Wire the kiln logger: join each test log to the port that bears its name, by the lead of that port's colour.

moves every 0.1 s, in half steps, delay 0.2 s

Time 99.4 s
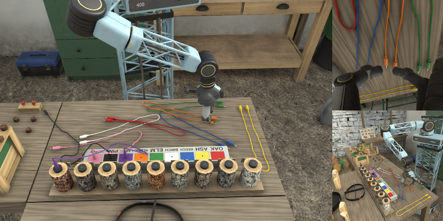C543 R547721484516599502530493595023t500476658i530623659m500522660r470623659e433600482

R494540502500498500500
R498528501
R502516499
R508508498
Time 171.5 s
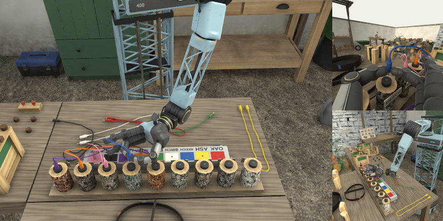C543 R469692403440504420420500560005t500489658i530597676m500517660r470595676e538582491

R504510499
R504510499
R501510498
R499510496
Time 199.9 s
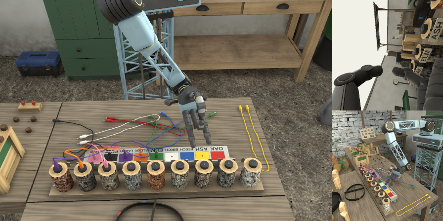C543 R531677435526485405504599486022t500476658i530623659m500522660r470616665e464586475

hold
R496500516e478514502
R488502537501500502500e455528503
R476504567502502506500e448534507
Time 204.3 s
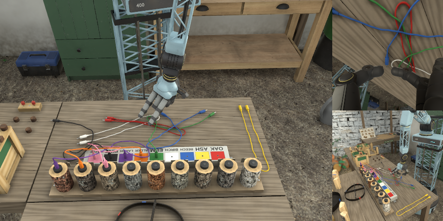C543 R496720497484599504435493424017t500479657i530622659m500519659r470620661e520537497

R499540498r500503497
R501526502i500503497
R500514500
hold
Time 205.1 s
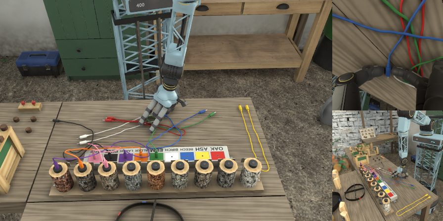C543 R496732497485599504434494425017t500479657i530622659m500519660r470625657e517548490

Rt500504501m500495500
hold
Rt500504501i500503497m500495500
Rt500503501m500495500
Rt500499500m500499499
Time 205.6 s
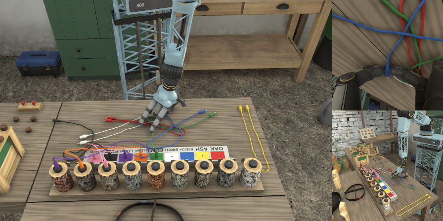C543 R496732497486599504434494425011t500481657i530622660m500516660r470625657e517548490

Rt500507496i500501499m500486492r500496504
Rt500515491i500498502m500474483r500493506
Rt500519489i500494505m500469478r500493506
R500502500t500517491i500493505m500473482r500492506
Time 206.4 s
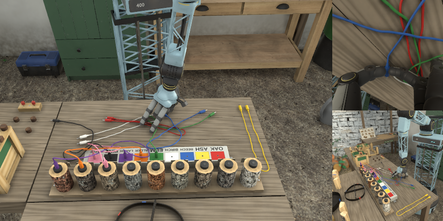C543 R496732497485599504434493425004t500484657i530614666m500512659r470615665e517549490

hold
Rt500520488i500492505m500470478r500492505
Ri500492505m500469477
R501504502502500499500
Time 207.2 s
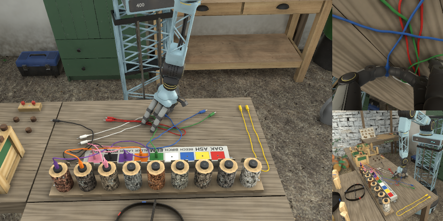C543 R496732497484599502434491425004t500484657i530610669m500512660r470605671e519549490

R500438500i500493504m500468476
R498400501
R500380500498502501500i500497501r500498501
R501376502495506504500i500497501
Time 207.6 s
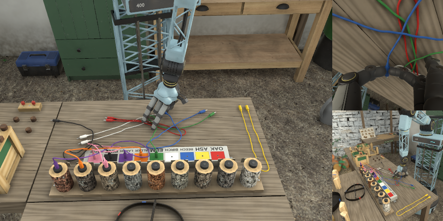C543 R496726497485599503434492425004t500485657i530602673m500512660r470601674e519542493

R501390498490512507500i500497501
R500418492486516510500i500496502
R499438488482518511500
R498444486481518512500
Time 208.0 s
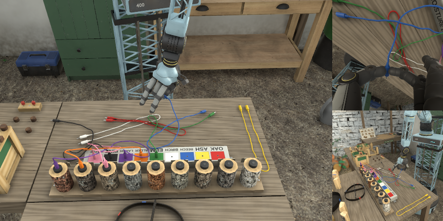C543 R496701497483599499431488428004t500485657i530598675m500512660r470600675e523518511

R497444482478518511500
R494450473474522512500
R491456463470524513500
R492458457468526511500
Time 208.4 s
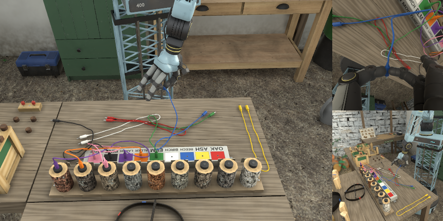C543 R495689494476597490425475439004t500485657i530595676m500512660r470600675e536511527

R486460439458530512500
R479468414446536514500
R476482397438538510500e581578514
R475498393435536506500e559586481
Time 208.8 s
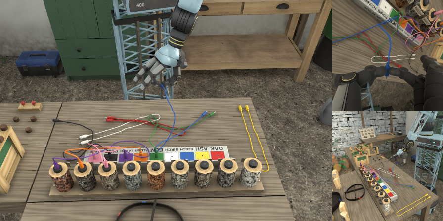C543 R492678483464589472417456466004t500485657i530595676m500512660r470599675e551512540

R472506391432532503500e539592455
R473510391430528502500e529600442
R474514391429524498500e523608435
R472516391427520494500e518618434
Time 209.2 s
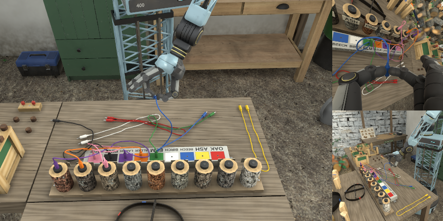C543 R486676460450568447416448513004t500485657i530595676m500512660r470599675e564529538

R472514396429516492500e513622438
R473516400431510491500e505628438
R472520396435506490500e494632437
R467526387441502490500e479634433
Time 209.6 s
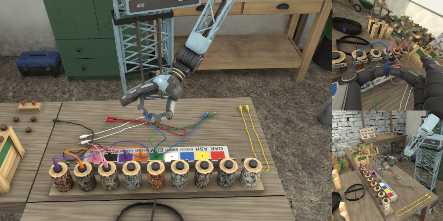C543 R481678437441538429419467549004t500485657i530595676m500512660r470599675e568552525

R461536388456500492500e467622437
R461548401474498495500e458604441
R467548428487498498500e462578455
R478540459
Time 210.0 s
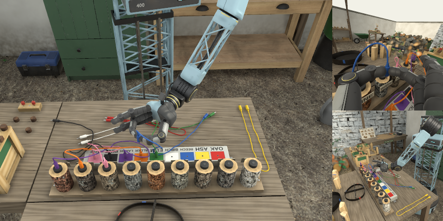C543 R475681416440513421420494560004t500485657i530595676m500512660r470599675e564578511

R489526482
R494514495
hold
hold
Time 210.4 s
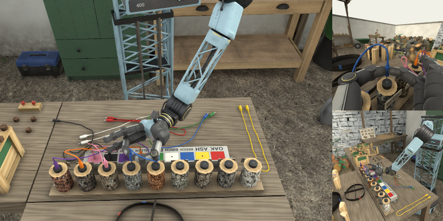C543 R469690403440507420420500560004t500485657i530595676m500512660r470599675e558590505

hold
hold
R500504500
R501508502
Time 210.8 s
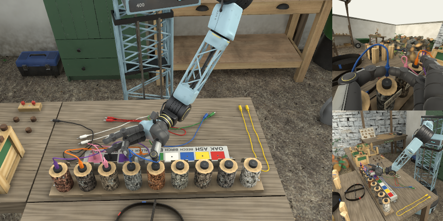C543 R469691402441508420420500560004t500485657i530595676m500512660r470599675e558591504

R501512502
R501512502
R498510499
R497510497
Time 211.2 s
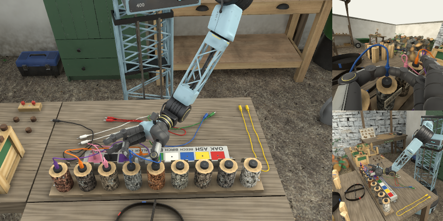C543 R469692403441508420420500560004t500485657i530595676m500512660r470599675e557592504

R497510497
R499508498
R502506501
R502508501
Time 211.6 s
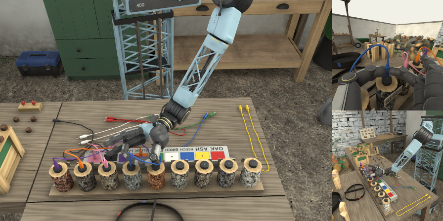C543 R468694402440508420420500560004t500485657i530595676m500512660r470599675e557594504

R502512501
R501514502
R500514500
R502516501
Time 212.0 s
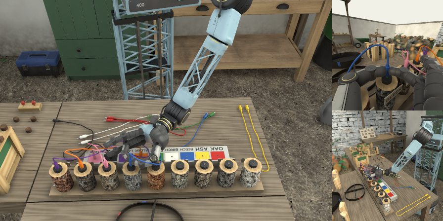C543 R468696402441507420420500560004t500485657i530595676m500512660r470599675e556595503

R502520501
R501522502
R501522502
R502524501
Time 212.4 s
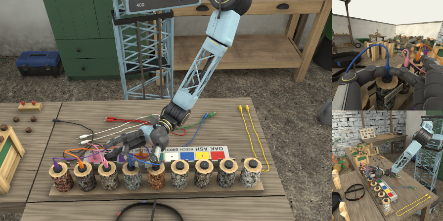C543 R468697402441507420420500560004t500485657i530595676m500512660r470599675e556596503

R502528501
R499502498500500500500
R500500500
hold
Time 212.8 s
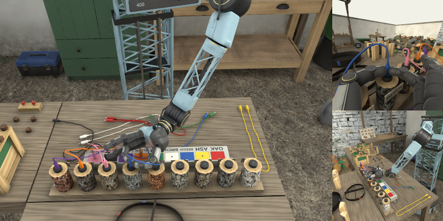C543 R468698402441507420420500559004t500485657i530595676m500512660r470599675e555597503

R502502499500500500500
hold
hold
R503500503
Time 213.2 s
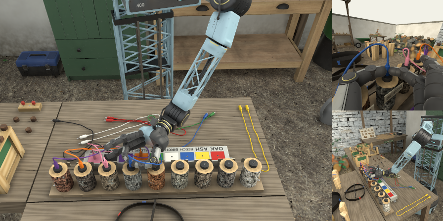C543 R468698402441508420419500559004t500485657i530595676m500512660r470599675e556597503

hold
R501498502
hold
hold
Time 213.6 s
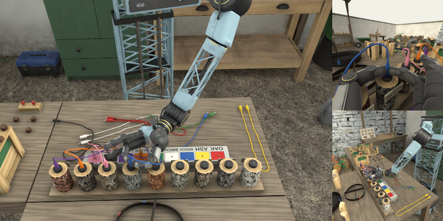C543 R468698402441508420419500559004t500485657i530595676m500512661r470599675e556596503

Rt500518488i500502499m500470478r500502499
R502498501t500508495i500514492m500484489r500512493
Rt500496500i500520489m500502497r500515490
Rt500491501i500525483m500509499r500521484
Rt500490502i500515489m500511500r500519485
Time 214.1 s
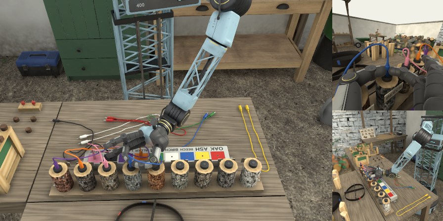C543 R468698402441508420419500559004t500485658i530602673m500512661r470606671e556596503

Rt500493500i500509492m500510501r500516486
R499502502t500497500i500508493m500504501r500511490
Ri500505496m500500501
Ri500505496m500498500r500506494
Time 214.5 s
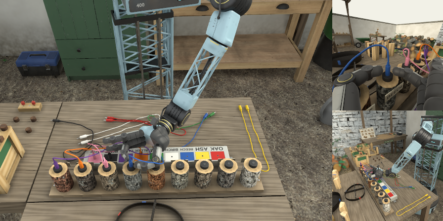C543 R469697402441508420419500559023t500476658i530619662m500523660r470626655e556596503

Ri500502498r500502497
Rr500499500
R501500502t500501500r500499501
R507498508r500500499
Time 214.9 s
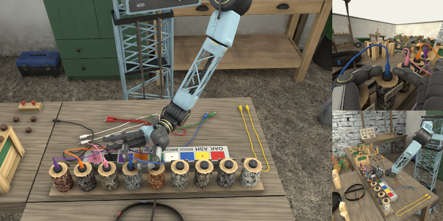C543 R469698403441508420420500559023t500476658i530624658m500522660r470630651e556596503

R514494521i500503497
R525488545500500500500r500503496
R536482575r500503497
R520484596509500504500r500502498e546466545
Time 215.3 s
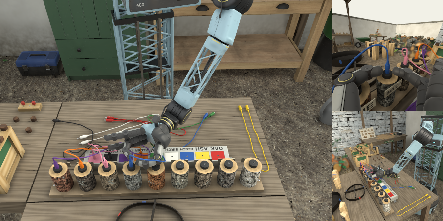C543 R471697406441508420419500559022t500476658i530623659m500521660r470623658e557595504

R476492605523500508500
R437498598537498514500r500502498
R415504581549496519500
R407506569558492521500
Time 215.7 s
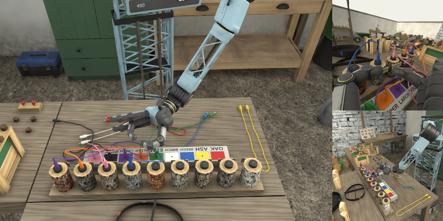C543 R471694426441515420419490558022t500476658i530622659m500521660r470622659e565588512

R405508561564488521500r500504496e459450468
R406508557564484519500e447452461
R409508553561482516500
R413508552558480514500
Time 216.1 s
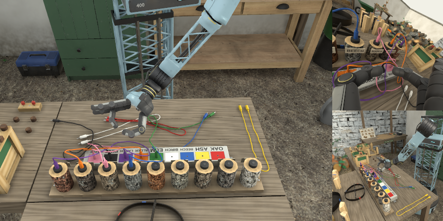C543 R454696439443536426419459543022t500476658i530622659m500521660r470622660e560578508

R413506550558476512500
R415508550557474510500
R413510550555470509500e392450450
R414510548554468505500e385452454
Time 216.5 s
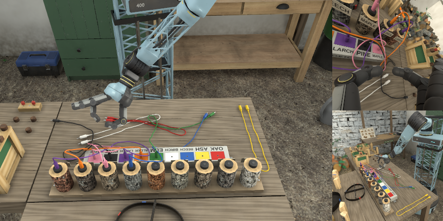C543 R435699451448559438422438507022t500476658i530622659m500521660r470622660e544568497

R416508547551466504500
R418508547551464502500
R420510546548464499500
R421508544543464498500e363454481
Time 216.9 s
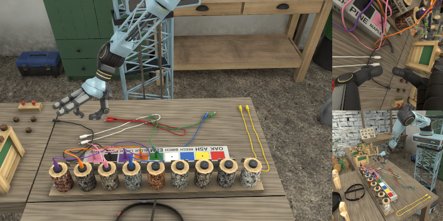C543 R415701463458579456431441459022t500476658i530622659m500521660r470622660e521558488

R425508543541464497500e370458490
R434508538536466494500e374462497
R438508537533468492500e378466504
R440508536531470491500e384470509
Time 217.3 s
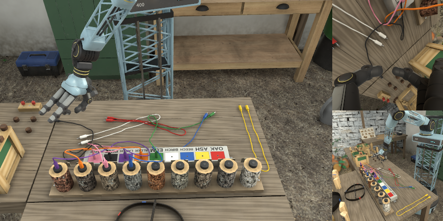C543 R398704473469591473447460426022t500476658i530622659m500521660r470622660e493549483

R434512538529470492500e386482510
R427518542526470490500e405510503
R427526542522472491500e427540492
R433544540517478493500
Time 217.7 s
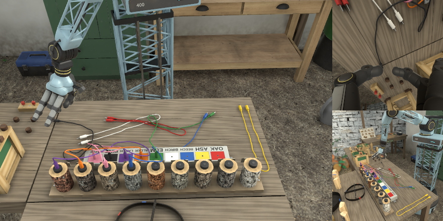C543 R384706481479597488464481409022t500476658i530622659m500521660r470622660e468544484

R444554535511486495500
R469552522
R491536505502498499500
R502516499
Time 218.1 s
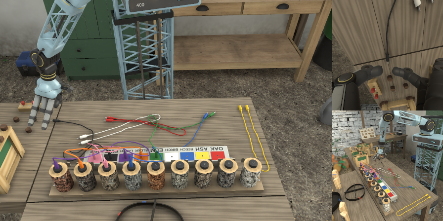C543 R371716490485599496477493403022t500476658i530622659m500521660r470622660e453555482

hold
R500500500
hold
R504502499
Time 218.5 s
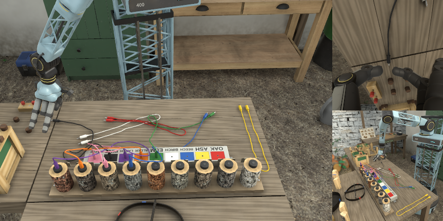C543 R371719490485599497478493403022t500476658i530622659m500521660r470622660e451559481

R505510496500496500500
R505522494500490500500
R504536493498480501500
R504544493498478501500
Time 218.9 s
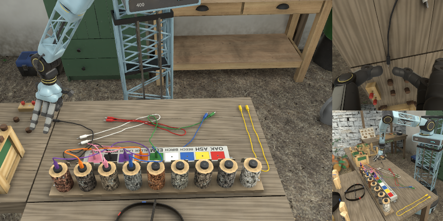C543 R371720489485599497479493403022t500476658i530622659m500521660r470622660e451560481

R503542495498486501500
R503536497
R502524499
R501514502
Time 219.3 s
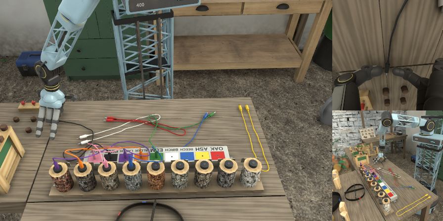C543 R372730488485599494492493401022t500476658i530622659m500521660r470622660e449567480

R500506500
hold
R499504498500500500500t500499501
hold
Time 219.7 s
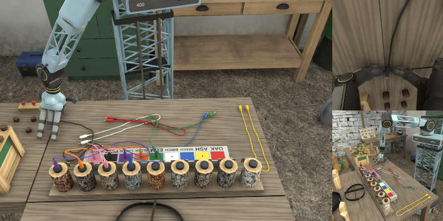C543 R372732488485599494492493401021t500477657i530622659m500521660r470622660e449570479

hold
Rt500501501i500502498m500498500r500503497
Rt500504501m500495500
hold
Ri500503497m500495500
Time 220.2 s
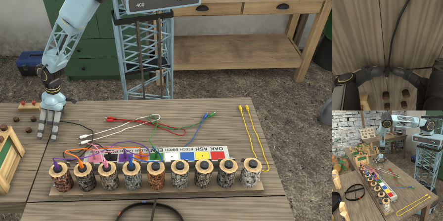C543 R372732488485599494492493401020t500477657i530622660m500520660r470621660e449570479

Rt500503501m500495500
Rm500495500
R501502498t500503501m500495500
Rt500499500m500498499
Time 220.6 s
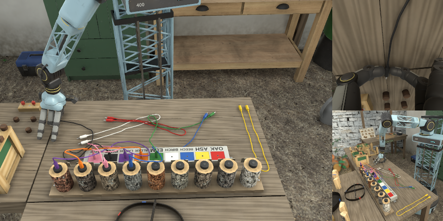C543 R372732488485599494492493401011t500481657i530621660m500515660r470621660e449570479

Rt500507496i500501499m500486491r500501499
Rt500514491i500498502m500475482r500498502
Rt500519489i500494505m500471478r500494505
Rt500518489i500493506m500473480r500493506
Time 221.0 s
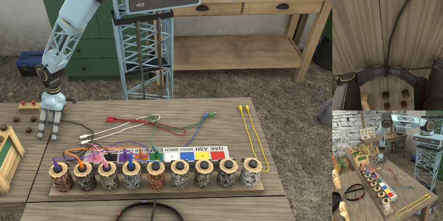C543 R372732488485599494492493401005t500482656i530620661m500511659r470620661e449570479

Rt500519489i500492506m500471480r500492506
Ri500494505m500471479r500494505
Ri500494504r500495503
Rt500519488
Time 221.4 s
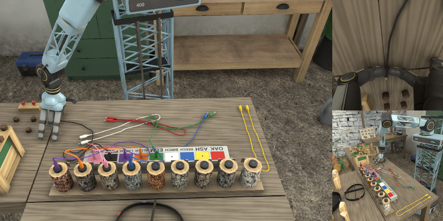C543 R372732488485599494492492401004t500483656i530614666m500511659r470612667e449570479

hold
hold
R499486504
R499462504
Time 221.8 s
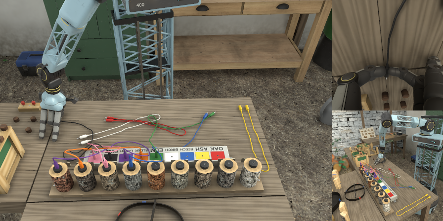C543 R372732487485599493492491401004t500484657i530610669m500511659r470603674e449570479

R501424502t500518489m500472480r500505497e524438510
R502390501t500515491i500501499m500476484r500504498e532412518
R502370501500504500500t500511494i500499500m500481489r500502499
R504364501497510503500i500502499r500501499
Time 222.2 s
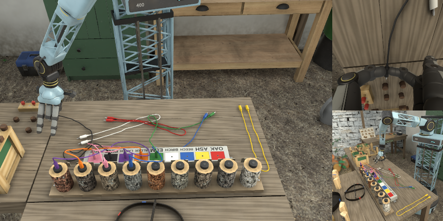C543 R372721488485599493492492401004t500484657i530604673m500511659r470603673e451563480

R516366491487518506500t500513492i500506497m500478486r500502499
R532374482479528508500t500516490m500475483
R550396473473536508500t500517489i500505497m500473481r500504497e568400549
R564418463469540507500t500519487m500470478e581422541
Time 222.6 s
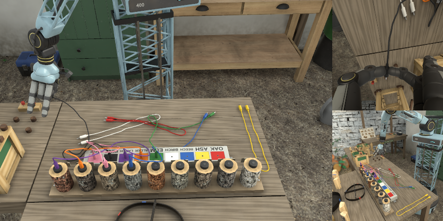C543 R375692486481597488482484403004t500484657i530603673m500511660r470603673e459538488

R571446458468540505500r500503498e589454526
R571468458468536505500t500521487m500469477
R569482457470534503500i500501499
R574492453467534501500
